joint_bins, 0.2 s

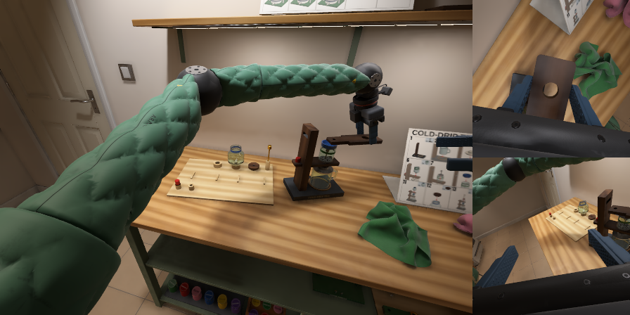R joints 33 51 -1 129 -68 69 -16, 600 -248 399, 23 93 -28, 96 -26 -7, 110. L joints 103 9 -97 69 -75 70 -6, 923 -195 279, 14 -31 -94, -91 -42 1, 58. Torso joints 592. Camera 149 23 595, 81 28 -52, 32 -95 -1

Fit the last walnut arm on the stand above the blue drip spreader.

128 128 128 128 128 128 128 255 125 126 129 112 130 132 114 110 128
